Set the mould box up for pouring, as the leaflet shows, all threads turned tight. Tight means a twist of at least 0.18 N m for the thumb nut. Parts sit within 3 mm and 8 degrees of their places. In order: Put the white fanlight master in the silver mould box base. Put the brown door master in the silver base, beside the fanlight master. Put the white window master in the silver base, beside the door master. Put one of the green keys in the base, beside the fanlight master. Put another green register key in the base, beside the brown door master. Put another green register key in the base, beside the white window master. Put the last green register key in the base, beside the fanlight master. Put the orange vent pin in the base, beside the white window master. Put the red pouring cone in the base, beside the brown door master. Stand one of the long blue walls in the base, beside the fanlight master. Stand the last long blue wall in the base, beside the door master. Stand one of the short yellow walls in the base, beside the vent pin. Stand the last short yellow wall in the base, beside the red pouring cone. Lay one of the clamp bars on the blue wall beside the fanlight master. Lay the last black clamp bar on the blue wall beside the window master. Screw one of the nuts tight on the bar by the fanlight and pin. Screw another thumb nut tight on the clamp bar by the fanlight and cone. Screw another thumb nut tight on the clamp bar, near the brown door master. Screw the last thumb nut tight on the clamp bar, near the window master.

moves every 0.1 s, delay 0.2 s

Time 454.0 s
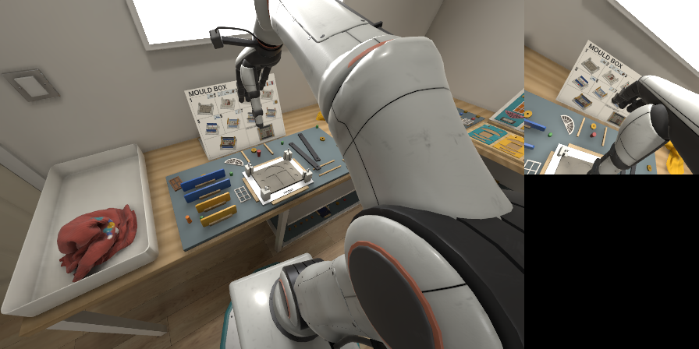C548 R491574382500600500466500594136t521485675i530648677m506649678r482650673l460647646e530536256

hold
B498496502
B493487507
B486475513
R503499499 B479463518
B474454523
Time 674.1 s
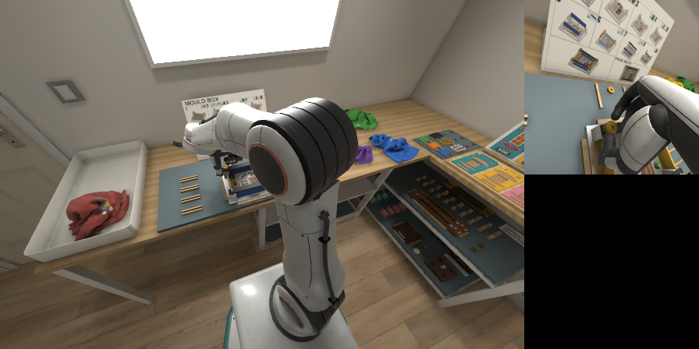C548 R459651392502600499516501599015t524540654i525592656m509562605r486557593l470555584e514538287

R502499500500478501500
R501499500500477501500
R501499500500479502500
R501499500500482502500
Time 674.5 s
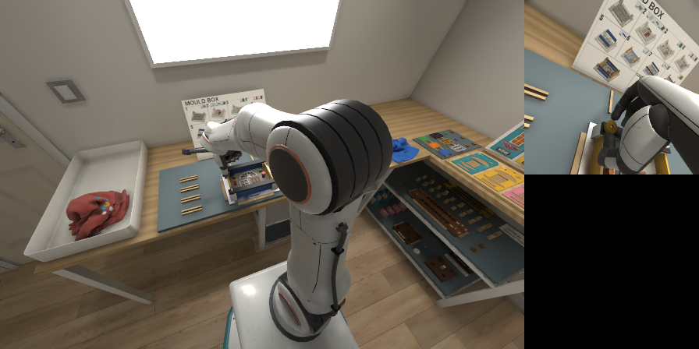C548 R459651392501600499478501597015t524540654i525592656m509562605r486557593l470555584e518537284

R501499500500484501500
R501499500500485501500
R501499501500485501500
R501499501500485501500
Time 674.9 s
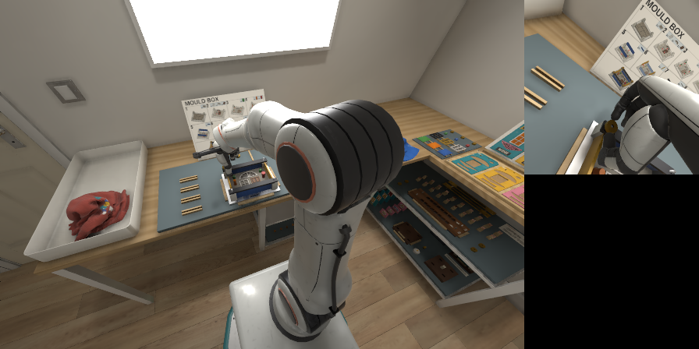C548 R459651392501600500458501591015t524540654i525592656m509562605r486557593l470555584e520536285

R501499500500485501500
R501498500500486501500
R500498501500484501500
R500499501500481501500
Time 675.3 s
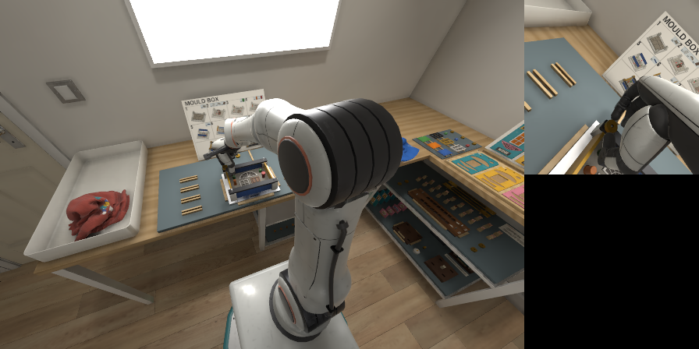C548 R459651392502600500439501579015t524540654i525592656m509562605r486557593l470555584e520537287

R500500500500480501500
R500499500500480501500
R501499500499480501500
R501499500499478501500
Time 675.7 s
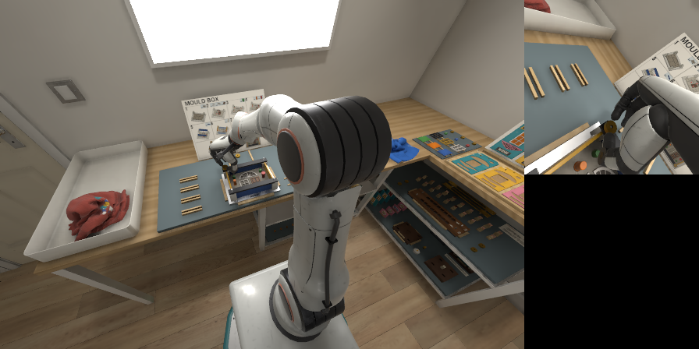C548 R459651392502600501419501558015t524540654i525592656m509562605r486557593l470555584e520538291

R500500500499470501500
R500500499499463500500
R500500499499458500500t501501500
R500500499499453500500t501503500i500497499m500500499r500500499l500500499
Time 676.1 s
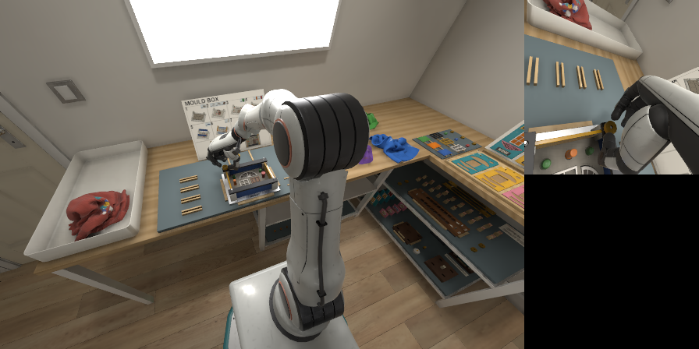C548 R459651392501600501402501518015t524540654i525592656m509562605r486557593l470555584e518541302

R500501499498451500500t501500500i500499500m500500501r500500501l500500501
R501501499498450499500t500503499i500497499m500500499r500500499l501500499
R501501498498450499500t500501501i500500501m500500501r500500501l501500501
R500500498498465499500t500501500i500498500m500501500r500500499l501500500
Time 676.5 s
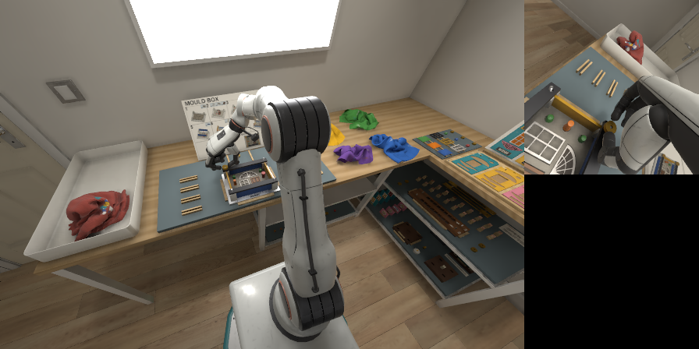C548 R458651392500600502414501448013t525542654i525591656m509562605r486557593l470555584e513552319

R500501499498485498500t500499501i500500501m500500501r500500501l500500501
hold
hold
R501499500499501500500t500501500i500498500
